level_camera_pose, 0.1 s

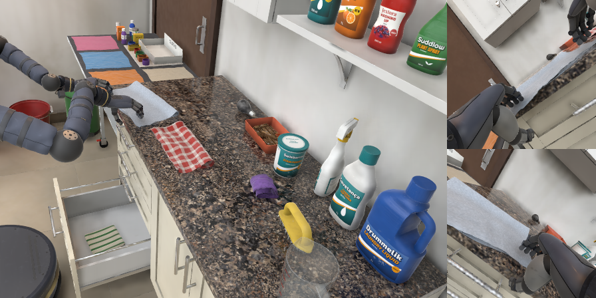R -287 763 1275, 28 95 17, 80 -33 51, 62, tips 15 8 124, 21 85 125, 4 85 125, -13 85 121, -27 88 109. L -444 795 1479, 59 77 26, -70 64 -32, 63, tips 15 -8 124, 21 -86 126, 4 -86 125, -12 -85 122, -28 -88 109. Base. Camera 1509, 7 56 82, 99 -12 0
R428691569528595517580467551062t500500500i500500500m500500500r500500500l500500500 L389699620559577526430564468063t500500500i500500500m500500500r500500500l500500500 B500500500

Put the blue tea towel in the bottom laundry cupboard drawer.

R430692569524596515581472551061 L389699620559577526430564468062m500501500
